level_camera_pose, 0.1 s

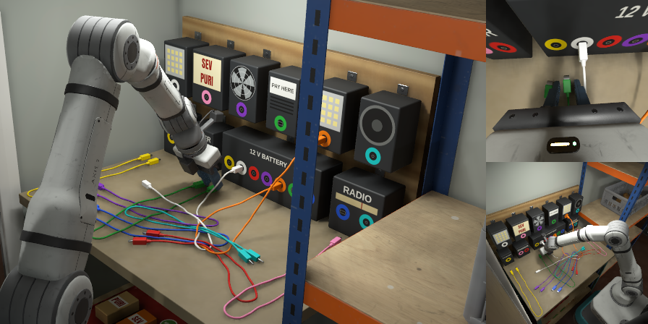R -49 641 1358, 34 87 36, 74 -1 -68, 27. Camera 667, 2 40 92, 100 -4 0
R488660589534587536574499432027

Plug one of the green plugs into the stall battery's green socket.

R488663589
